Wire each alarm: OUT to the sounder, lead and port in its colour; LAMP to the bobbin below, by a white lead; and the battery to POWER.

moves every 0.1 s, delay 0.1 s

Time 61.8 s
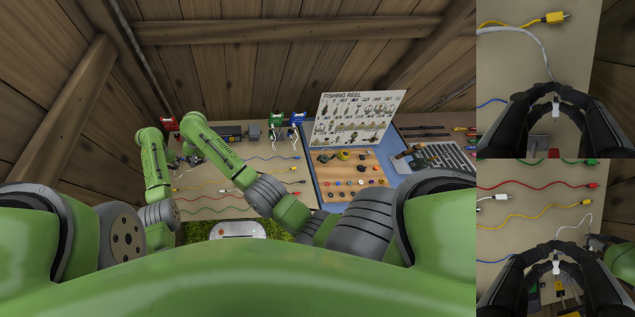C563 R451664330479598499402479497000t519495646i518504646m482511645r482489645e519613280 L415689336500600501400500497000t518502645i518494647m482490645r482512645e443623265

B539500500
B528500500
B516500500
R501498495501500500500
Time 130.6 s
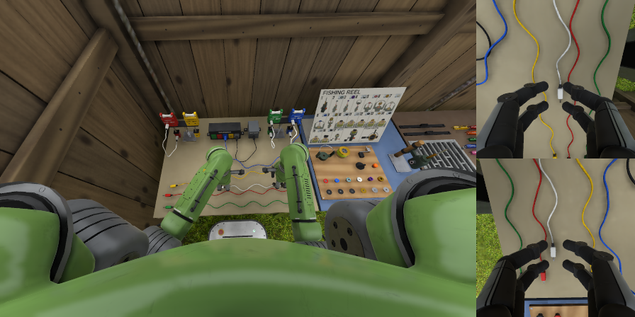C563 R546685313499600500496500600023t519481647i518520647m482519646r482481647e548621235 L483686311500600502502502400022t518519647i518481646m482481647r482519647e447613242

hold
R500500499 L500500500
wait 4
L500500500
hold
hold
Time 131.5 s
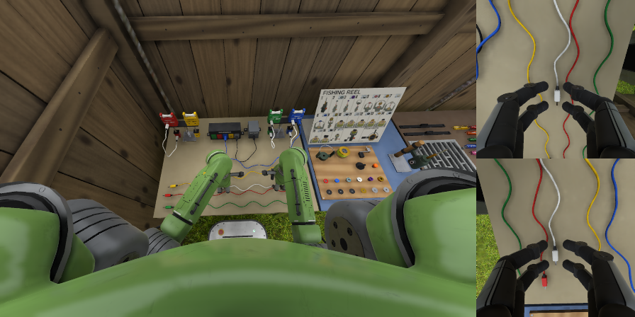C563 R546687312499600500496500600023t519481647i518520647m482519646r482481647e548622235 L482688310500600502503502400022t518519647i518481646m482481647r482519647e447614242

hold
R501505499e500496500 L501504499
R501511499500499500500e500499500 L501509498e500498501
R501515499500498500500 L501514498
R501517499500498500500 L501516498
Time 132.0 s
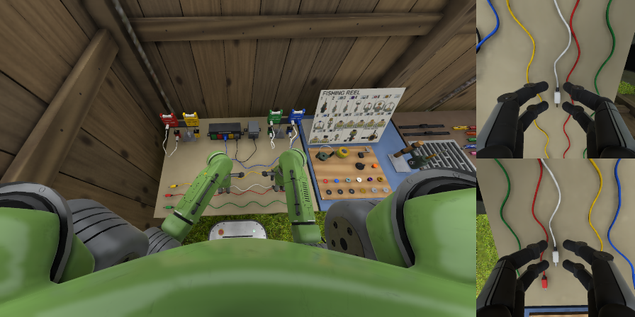C563 R546691312499600500495500600023t519481647i518520647m482519646r482481647e548622235 L483691310500600501503501400022t518519647i518481646m482481647r482519647e447614242

R501515499 L501514499
R501513499 L501512499
R500509500 L500509499
R500506500 L500506500
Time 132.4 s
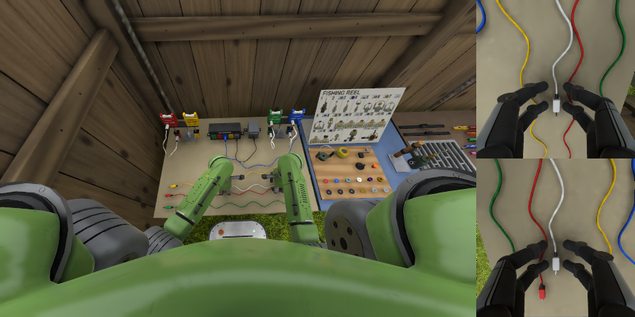C563 R547697311499600500494500600023t519481647i518520647m482519646r482481647e547624235 L483697309500600501503501400022t518519647i518481646m482481647r482519647e447616243

R499503499
L499502499500499500500
hold
Rt500503500i500497500m500498500r500503500 Lt500497500i500502500m500503500r500497500
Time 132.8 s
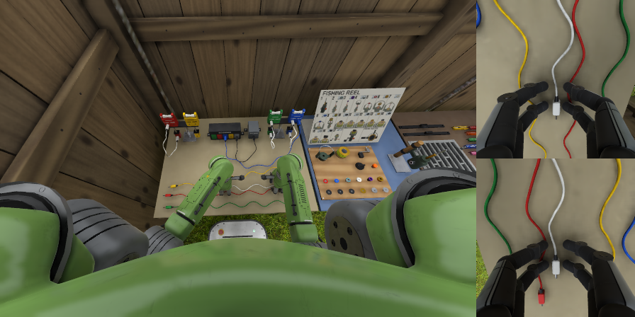C563 R547698312499600500494500600022t518481647i518520647m482519646r482481647e548624236 L483698310500600501504501400022t518519646i518481646m482481647r482519647e448616243

Rt500505500i500495500m500495500r500505500 L500502499500500500500t500495500i500504500m500506500r500495500
R500500500t500505500i500495500r500505500 Li500504500
Rt500505500i500495500m500495500r500505500 Lt501500500i500504500m500506500r500495500
Rt500505500i500495500m500495500r500505500 L499502500i500504500m500506500r500495500
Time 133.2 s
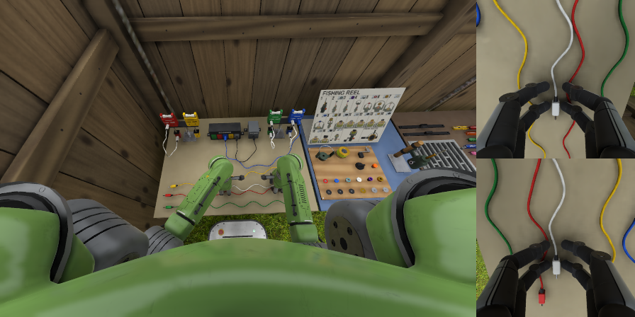C563 R547698312499600500494500600013t518486647i518515647m482515646r482485647e548624236 L483698310501600501504501400017t518517647i518484646m482486647r482515647e448616243

Rt500505500i500495500m500495500r500505500 Li500504500m500506500r500495500
Rt500505500i500494500m500500499r500501500 Lt500501500i500504500m500501499r500500499
Rt500505500i500494500m500501500 Li500504500m500500499r500500499
Rt500505500i500494500 Li500504500
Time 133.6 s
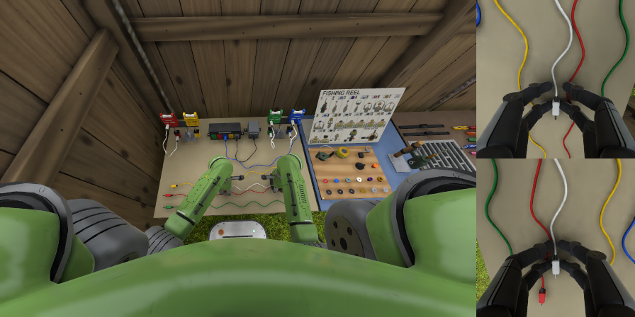C563 R547698312499600500494500600002t518492647i518509647m482514647r482487647e548624236 L483698310501600501504501400013t518518646i518488646m482488647r482514647e448616243

Rt500505500i500494500 Li500505500
Rt500506499i500493499 Li500505500
Rt500503498i500496498m500498499r500502499 Li500505500
Rt500519490i500473485m500474488r500525488 Li500505500
